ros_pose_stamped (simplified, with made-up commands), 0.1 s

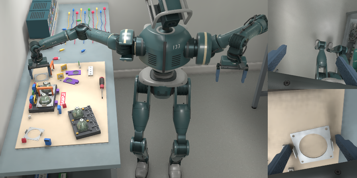R 10 -766 28, 0 0 -100, 34 -94 0, 98. L 365 316 324, 0 0 -100, 0 -100 0, 110. Base. Camera 1776 -9 1339, -79 -8 -61, -9 100 -1
right_pose: {position: {x: 0.0097, y: -0.7663, z: 0.0282}, orientation: {x: -0.985, y: -0.173, z: 0.000, w: 0.000}}
right_gripper: {position: 0.0981}
left_pose: {position: {x: 0.3655, y: 0.3160, z: 0.3236}, orientation: {x: 1.000, y: 0.001, z: 0.000, w: 0.000}}
left_gripper: {position: 0.1100}
base: {forward: 0.0000, left: 0.0000, turn_left: 0.000}

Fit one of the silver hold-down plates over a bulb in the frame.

right_pose: {position: {x: 0.0097, y: -0.7663, z: 0.0285}, orientation: {x: -0.985, y: -0.173, z: 0.004, w: -0.001}}
right_gripper: {position: 0.0811}
base: {forward: 0.0001, left: 0.0000, turn_left: 0.000}
